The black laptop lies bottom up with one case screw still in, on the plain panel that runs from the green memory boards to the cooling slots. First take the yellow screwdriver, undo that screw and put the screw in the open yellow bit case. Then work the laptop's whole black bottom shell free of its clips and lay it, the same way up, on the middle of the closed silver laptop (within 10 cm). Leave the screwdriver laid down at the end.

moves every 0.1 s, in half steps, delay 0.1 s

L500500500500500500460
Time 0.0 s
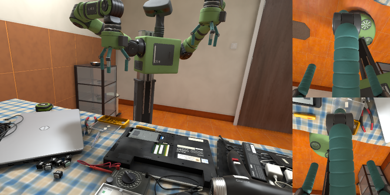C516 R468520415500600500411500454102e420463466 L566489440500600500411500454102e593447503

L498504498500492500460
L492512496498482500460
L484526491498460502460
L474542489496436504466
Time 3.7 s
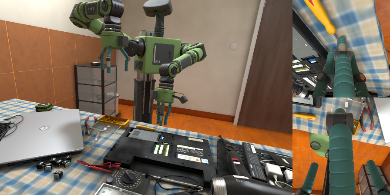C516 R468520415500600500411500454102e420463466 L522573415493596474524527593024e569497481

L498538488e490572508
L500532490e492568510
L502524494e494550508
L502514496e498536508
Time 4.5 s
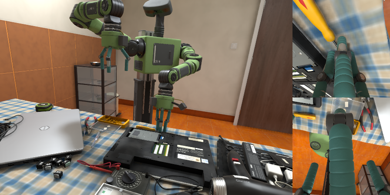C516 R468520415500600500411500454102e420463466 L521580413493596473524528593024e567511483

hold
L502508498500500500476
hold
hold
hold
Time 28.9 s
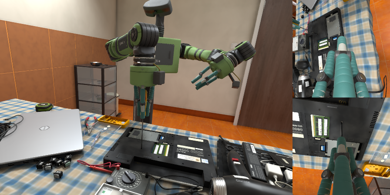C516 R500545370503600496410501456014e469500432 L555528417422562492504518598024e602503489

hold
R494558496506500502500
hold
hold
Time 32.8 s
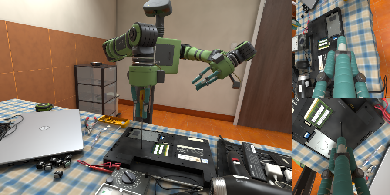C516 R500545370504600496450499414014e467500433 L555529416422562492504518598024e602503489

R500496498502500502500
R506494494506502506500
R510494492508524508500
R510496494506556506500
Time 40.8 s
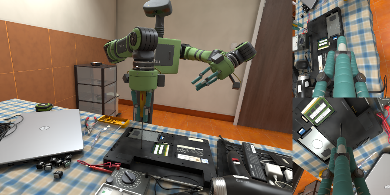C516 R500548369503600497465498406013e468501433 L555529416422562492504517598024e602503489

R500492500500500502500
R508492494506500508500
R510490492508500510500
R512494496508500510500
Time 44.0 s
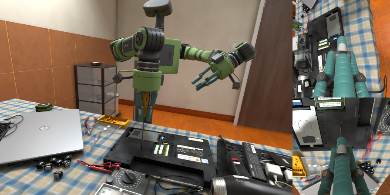C516 R501548369498600500532501405013e474499432 L555529416422562492504517598024e602503489

hold
hold
hold
hold
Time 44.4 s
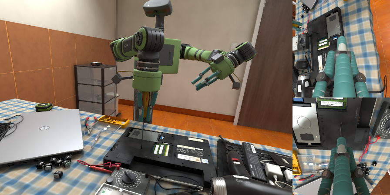C516 R501548369498600500537501407013e475499432 L555529416422562492504517598024e602503489

hold
hold
hold
hold
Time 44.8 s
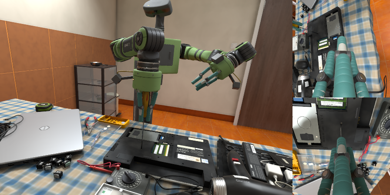C516 R501548369498600500537501407013e475499432 L555529416422562492504517598024e602503489

R498512498
R496508496502496500500
R496506496502476500500
R496506496502454500500
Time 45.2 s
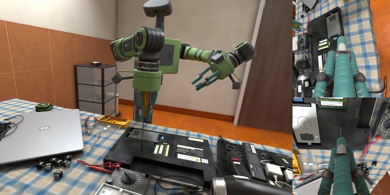C516 R501548369498600500537501407013e475499432 L555529416422562492504517598024e602503489

R496506496502434500500
R498506498502428500500
R498506498502444500500
hold
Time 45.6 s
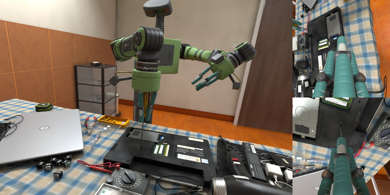C516 R501548368498600501561502421013e475499432 L555529415422562492504517598024e602503489

hold
hold
hold
hold
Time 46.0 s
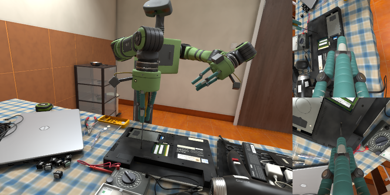C516 R501548368498600501572502430013e475498432 L555529415422562492504517598024e602503489

R500510498
R500512498500502500500
R500512498500518500500
R500512500498534500500
R500512500498550500500
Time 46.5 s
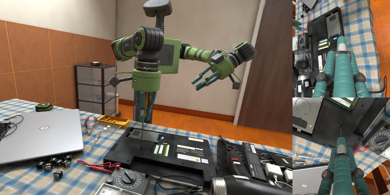C516 R501548368498600501569502428013e476498432 L555529416422562492504517598024e602503489

R500512498500554500500
R500512498500542500500
hold
hold
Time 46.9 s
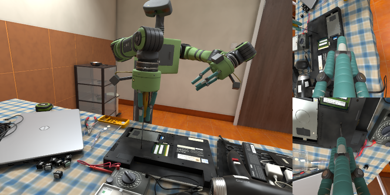C516 R501548369498600500549501413013e475499432 L555529416422562492504517598024e602503489

hold
hold
hold
hold
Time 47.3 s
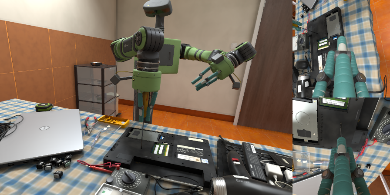C516 R501548369498600500547501412013e475499432 L555529416422562492504517598024e602503489

R500512498502504500500
R500512500500518500500e496498498
R500512500500534500500e494498498
R500512500500550500500
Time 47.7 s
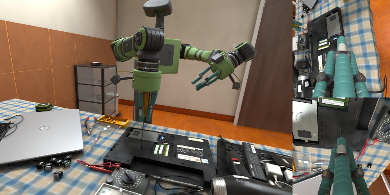C516 R501548369498600500543501410013e476499432 L555529416422562492504517598024e602503489

R500512500500554500500
R498512500500542500500
hold
hold
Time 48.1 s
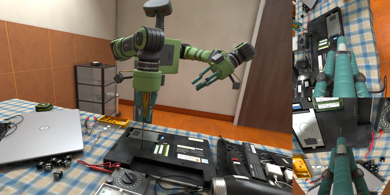C516 R501548369498600500520500402013e475498432 L555529416422562492504517598024e602503489

R498512498502504500500
hold
hold
hold
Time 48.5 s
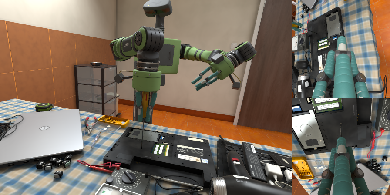C516 R501548369498600500517501401013e475498432 L555529416422562492504517598024e602503489

hold
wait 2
R496512500500502500500
R498512500500518502500
R498512500500534502500
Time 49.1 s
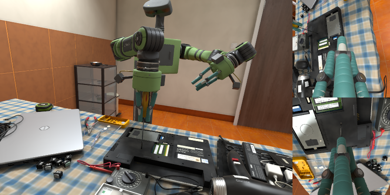C516 R501548369498600500517501401013e475498432 L555529416422562492504517598024e602503489

R500512498500550502500
R498512498500554500500
R498512500500542500500
hold
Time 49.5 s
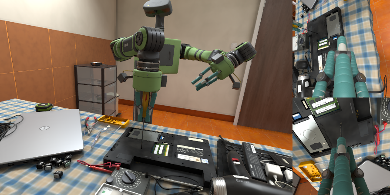C516 R501548369498600500497500400013e475499432 L555529416422562492504517598024e602503489

hold
R498512498502504500500
hold
hold
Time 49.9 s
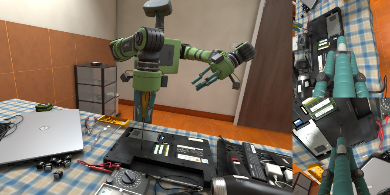C516 R501548369498600500486499401013e474499432 L555529416422562492504517598024e602503489

hold
hold
hold
hold
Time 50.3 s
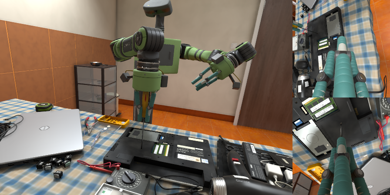C516 R501548369498600500486500401013e475499432 L555529416422562492504517598024e602503489

R496512498502504500500
R496512498502518500500
R500512500500536502500
R500512500500550502500
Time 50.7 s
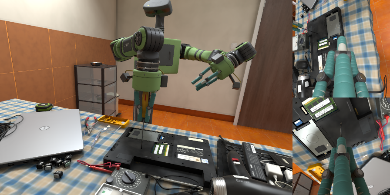C516 R501548369498600500484500401013e475499432 L555529416422562492504517598024e602503489

R500512498500554502500
R498512498500542500500
hold
hold
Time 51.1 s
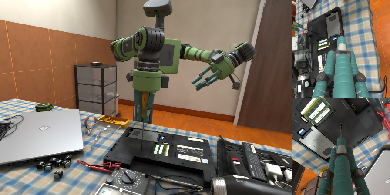C516 R501548369498600500460499408013e475499432 L555529416422562492504517598024e602503489

hold
hold
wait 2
R498512498502504500500
R498512498502518500500
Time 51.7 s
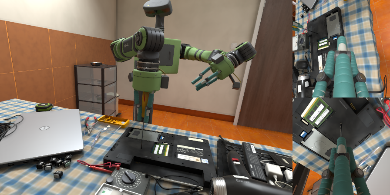C516 R501548369498600500456499410013e475499432 L555529416422562492504517598024e602503489

R498512498500536500500
R500512498500550502500
R500512498500554502500
R500512498500542502500
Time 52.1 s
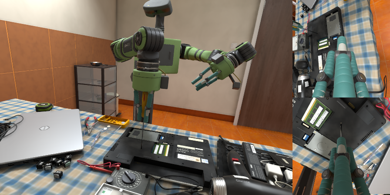C516 R501548369498600500445499417013e475499432 L555529416422562492504517598024e602503489

hold
hold
hold
hold
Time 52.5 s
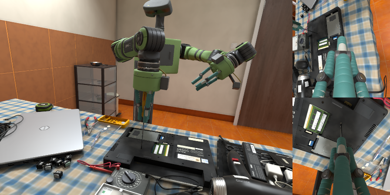C516 R502548369497600500431498428013e476499432 L555529416422562492504517598024e602503489

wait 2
R498512498502504500500
R498512500500518500500
R498512498500536500500
R498512498500550500500
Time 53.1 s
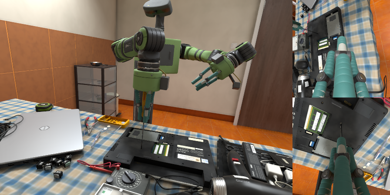C516 R502548369497600500428498431013e476499432 L555529416422562492504517598024e602503489

R498512498500554500500
R498512498500542500500
hold
hold
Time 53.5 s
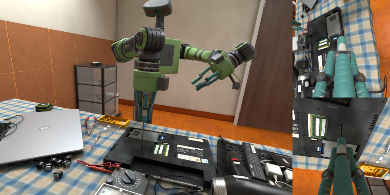C516 R502548369498600500413498451013e476500432 L555529416422562492504517598024e602503489

hold
hold
R498510500
R500508498502494500500
R500508500502460500500
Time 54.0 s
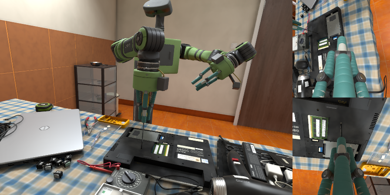C516 R502548369498600500412498453013e476500432 L555529416422562492504517598024e602503489

R500508498504420500500
R498508502502386500500
R498508500504376500500
R498508500502404500500
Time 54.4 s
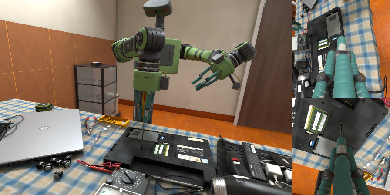C516 R502548369498600500443499418013e475500432 L555529415422562492504517598024e602503489

R498508500502442500500e496494498
R498508500
hold
hold
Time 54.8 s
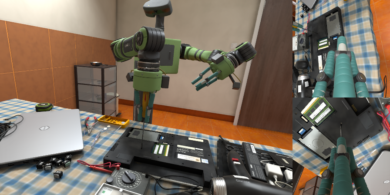C516 R502548369498600500465499406013e475499432 L555529415422562492504517598024e602503489

hold
hold
R496508498502484500500
R496508498502474500500
R496508498502486500500
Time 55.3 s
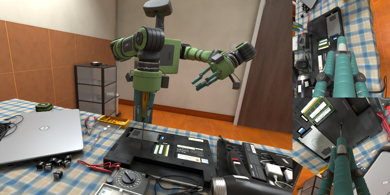C516 R501548369498600500470500404013e475499432 L555529415422562492504517598024e602503489

R500508500500510502500
R500508500500534502500
R500508500500542502500
R498508500500522500500
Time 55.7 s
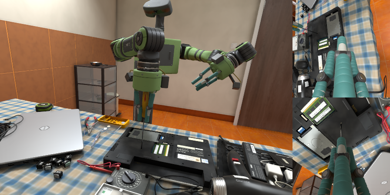C516 R501548369498600500462499408013e475499432 L555529415422562492504517598024e602503489

R498508500500492500500
R498508498502466500500
R496508498502458500500
R496508498502480500500
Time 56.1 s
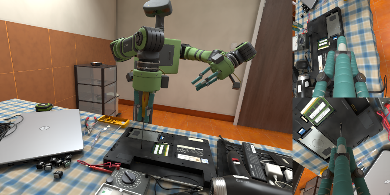C516 R501548369498600501470500405013e475499432 L555529416422562492504517598024e602503489

R498508500500510500500
R498508498500534500500
R500508498500542502500
R500508498500520502500
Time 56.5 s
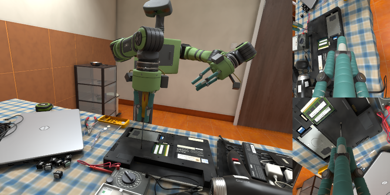C516 R501548369498600500464500407013e475499432 L555529415422562492504517598024e602503489

R500508500500492502500
R500508500500466500500
R500508498502458500500
R500508498502480500500
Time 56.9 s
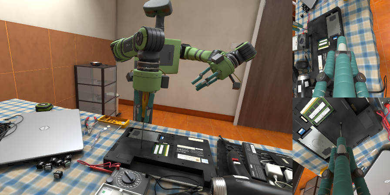C516 R501548369498600500467499406013e475499432 L555529415422562492504517598024e602503489

R500508498502508500500
R500508500500534500500
R498508500500542500500
R498508500500522500500
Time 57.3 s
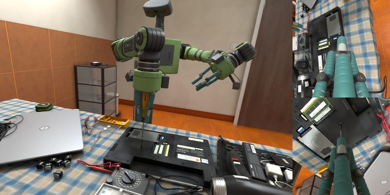C516 R501548369497600501465500406013e476499432 L555529415422562492504517598024e602503489

R498508500500492500500
R498508498502466500500
R498508498502458500500
R498508498502480500500
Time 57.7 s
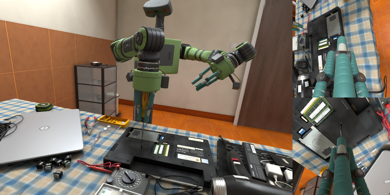C516 R501548369498600500467500406013e475499432 L555529415422562492504517598024e602503489

R498508498500508500500
R498508498500534500500
R498508498500542500500
R498508498500522500500
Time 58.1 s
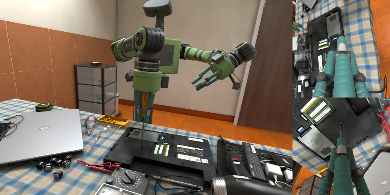C516 R501548369498600501465500406013e476499432 L555529415422562492504517598024e602503489

R498508500500492500500
R498508500500466500500
R498508498502458500500
R498508498502480500500
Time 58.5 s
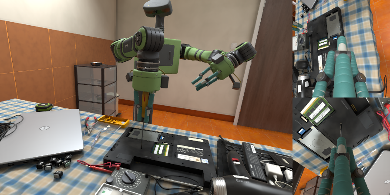C516 R501548369498600500467500406013e475500432 L555529415422562492504517598024e602503489

R500508500500510502500e496496500
R500508500500534502500
R498508500500542500500
R498508500500520500500
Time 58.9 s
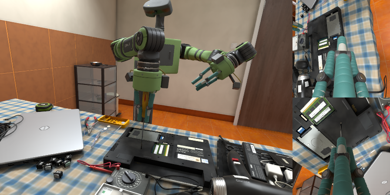C516 R501548369498600500464499407013e475499432 L555529415422562492504517598024e602503489

R498508500500492500500
R498508498502466500500
R498508498502458500500
R498508498502480500500
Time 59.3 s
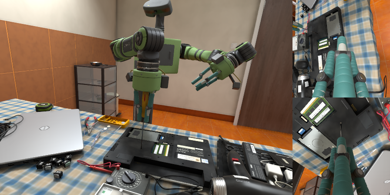C516 R501548369498600500467500406013e475499432 L555529415422562492504517598024e602503489

R500508500500506500500
R500508500500518500500
R500508500500516500500
hold
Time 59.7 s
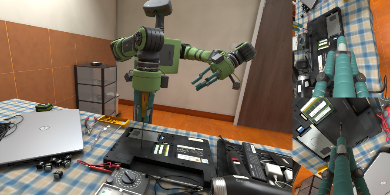C516 R501548369498600500468500405013e475499432 L555529415422562492504517598024e602503489

hold
hold
R498508498
hold
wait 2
